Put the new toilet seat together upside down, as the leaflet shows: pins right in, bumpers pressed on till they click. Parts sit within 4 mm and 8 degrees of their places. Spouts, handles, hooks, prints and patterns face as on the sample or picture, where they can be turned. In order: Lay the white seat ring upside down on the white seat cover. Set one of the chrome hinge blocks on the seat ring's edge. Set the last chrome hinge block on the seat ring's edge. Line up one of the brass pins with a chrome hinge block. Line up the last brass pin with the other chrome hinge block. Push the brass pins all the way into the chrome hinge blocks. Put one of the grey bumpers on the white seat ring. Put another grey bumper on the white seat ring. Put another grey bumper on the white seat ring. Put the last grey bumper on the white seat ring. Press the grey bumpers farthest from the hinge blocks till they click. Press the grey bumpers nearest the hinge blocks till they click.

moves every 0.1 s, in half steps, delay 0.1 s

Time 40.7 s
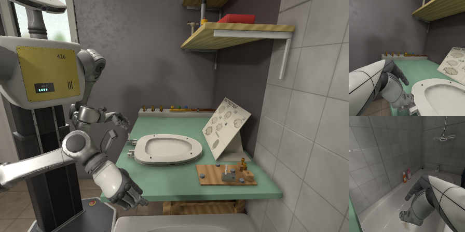C517 R477596356558576529544500410019t515526634i517575635m507547580r489544572e352581352 L436591491572569508489523403010t516468634i517431635m507454579r489456571e346586527

L583470461529522508500t499507501e589542458
L585482460527522508500m500500501e591536462
L585490460527522508500e591530466
L580496463524520508500e583522473
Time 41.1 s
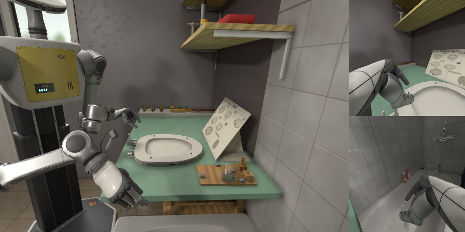C517 R477596356558576529544500410019t515526634i517575635m507547580r489544572e352581352 L453585483568572513473541413016t515472634i517427635m507453580r489456572e364595518

L570502466519516506500e570516479
L554504474512512505500e555508485
L533502485506508503500
L515502494503504501500
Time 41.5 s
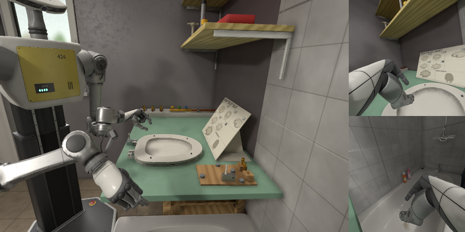C517 R477596355558576529544500410019t515526634i517575635m507547580r489544572e352581352 L467585476566573516461551423016t515472634i517427635m507453580r489456572e379598513

L504500498
hold
hold
hold
B499503498
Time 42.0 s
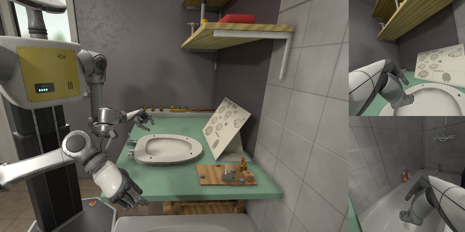C517 R477596356558576529544500410019t515526634i517575635m507547580r489544572e352581352 L469585474566574516460552425016t515472634i517427635m507453580r489456572e381599512

B498512494
B496525487
B493539480
B491550474
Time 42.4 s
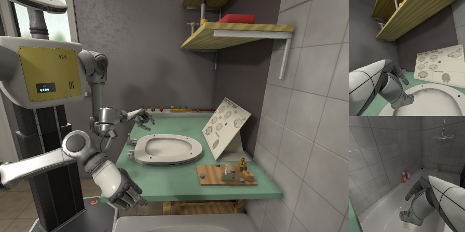C517 R477596357558576528543501410019t515526634i517575635m507547580r489544572e352581356 L471585476566573515458553426016t515472634i517427635m507453580r489456572e384599516

R502496508498500501500 B490558470
B490562468
B490562468
B490561468
